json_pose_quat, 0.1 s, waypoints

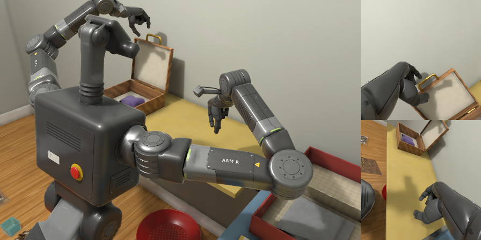R 382 -220 163, -6 -6 -100, 67 74 -9, 17, tips 15 24 124, 15 70 125, 7 43 74, -10 40 66, -21 39 59. L 616 303 349, 42 -13 -90, -88 18 -43, 29, tips 15 -16 124, 15 -77 125, 6 -43 74, -10 -40 66, -22 -39 59. Base. Camera -426 -638 733, 70 49 -52, 59 -81 3
{"right": {"position": [0.382, -0.220, 0.163], "rotation": [0.015, -0.358, -0.933, 0.040], "gripper": 0.017, "thumb": [0.015, 0.024, 0.124], "index": [0.015, 0.070, 0.125], "middle": [0.007, 0.043, 0.074], "ring": [-0.010, 0.040, 0.066], "little": [-0.021, 0.039, 0.059]}, "left": {"position": [0.616, 0.303, 0.349], "rotation": [0.126, -0.612, 0.758, -0.184], "gripper": 0.029, "thumb": [0.015, -0.016, 0.124], "index": [0.015, -0.077, 0.125], "middle": [0.006, -0.043, 0.074], "ring": [-0.010, -0.040, 0.066], "little": [-0.022, -0.039, 0.059]}, "base": [0.000, 0.000, 0.000]}

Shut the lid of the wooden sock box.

{"right": {"rotation": [0.016, -0.357, -0.933, 0.039], "gripper": 0.018, "thumb": [0.015, 0.025, 0.124], "index": [0.014, 0.069, 0.125]}, "left": {"position": [0.665, 0.299, 0.342], "rotation": [0.132, -0.652, 0.718, -0.205], "index": [0.015, -0.078, 0.125], "little": [-0.021, -0.039, 0.059]}}
